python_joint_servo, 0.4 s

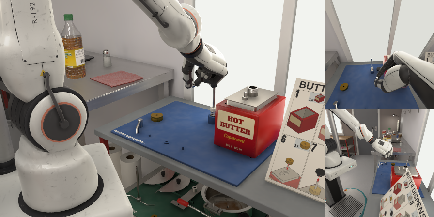R joints -19 -6 137 73 19 -51, 497 280 227, -5 53 -85, 99 11 1, 0, tips 22 52 177, 22 83 178, 10 64 90, -14 61 80, -31 59 73. Torso joints 508. Base. Camera 69 -598 552, 32 86 -39, 93 -35 -3
arm.servo_j([-0.338, -0.112, 2.389, 1.269, 0.325, -0.890])
arm.gripper.move(0.000)
arm.move_thumb(0.022, 0.052, 0.177)
arm.move_index(0.022, 0.083, 0.178)
arm.move_middle(0.010, 0.064, 0.090)
arm.move_ring(-0.014, 0.061, 0.080)
arm.move_little(-0.031, 0.059, 0.073)
torso.move(0.508)
base.move(0.000, 0.000, 0.000)

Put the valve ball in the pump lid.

arm.servo_j([-0.368, -0.177, 2.337, 0.727, 0.246, -0.171])
arm.move_thumb(0.023, 0.062, 0.174)
arm.move_index(0.024, 0.073, 0.175)
arm.move_middle(0.009, 0.064, 0.090)
arm.move_little(-0.030, 0.059, 0.073)
